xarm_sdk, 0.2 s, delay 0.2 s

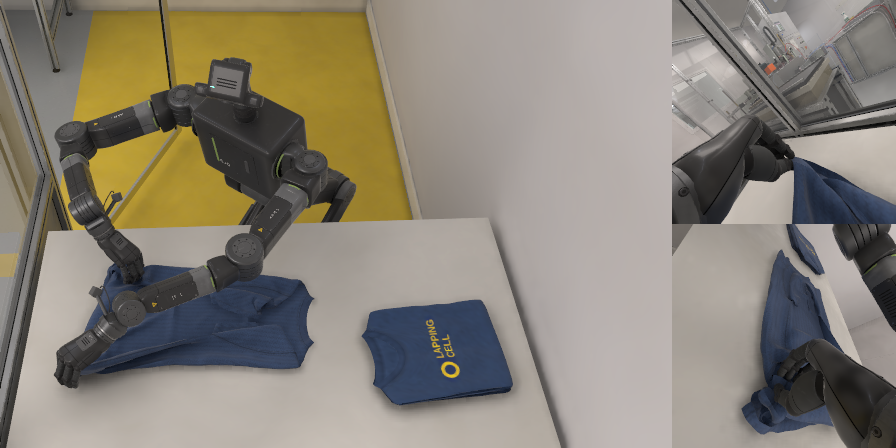R 506 -64 827, 14 2 -99, -17 99 -1, 13, tips 17 36 121, 21 61 123, 4 67 124, -13 66 122, -28 68 109. L 843 73 888, 46 -10 -88, -86 19 -47, 0, tips 13 -39 125, 22 -51 126, 4 -51 126, -13 -47 122, -28 -49 109. Base. Camera 1249 968 2465, -57 -31 -76, -55 83 8
right.set_servo_cartesian([505.7, -63.6, 827.1, -179.7, 7.9, -170.3])
right.set_gripper_position(115)
right.move_thumb(16.5, 36.4, 120.8)
right.move_index(20.7, 61.3, 123.3)
right.move_middle(4.1, 67.5, 124.3)
right.move_ring(-12.6, 66.4, 121.8)
right.move_little(-27.6, 67.9, 109.3)
left.set_servo_cartesian([842.9, 73.2, 887.9, -151.8, -0.2, -102.4])
left.set_gripper_position(0)
left.move_thumb(13.4, -39.3, 125.0)
left.move_index(22.1, -51.0, 125.9)
left.move_middle(3.9, -50.6, 126.1)
left.move_ring(-12.7, -47.3, 121.8)
left.move_little(-27.6, -49.1, 109.1)
base.move(0.0, 0.0, 0.0)

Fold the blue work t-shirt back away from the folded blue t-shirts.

right.set_servo_cartesian([505.9, -63.1, 848.4, -180.0, 7.4, -172.6])
right.set_gripper_position(149)
right.move_thumb(15.3, 32.0, 123.0)
right.move_index(20.7, 61.5, 124.4)
right.move_middle(4.1, 65.2, 124.1)
right.move_ring(-12.6, 60.1, 121.8)
right.move_little(-27.7, 62.1, 109.3)
left.set_servo_cartesian([842.8, 73.2, 888.0, -151.8, -0.2, -102.4])
left.move_thumb(16.8, -58.7, 117.9)
left.move_index(20.2, -40.1, 121.9)
left.move_middle(4.2, -44.8, 123.1)
left.move_ring(-12.6, -48.1, 121.8)
left.move_little(-27.7, -49.8, 109.1)
